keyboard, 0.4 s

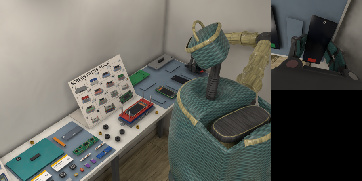R 443 1261 2006, 0 100 1, 69 0 72, 65. Base. Camera 1306, 1 59 81, 100 -1 0

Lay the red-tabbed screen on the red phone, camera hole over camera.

> a54 r19 s59 e11 x12
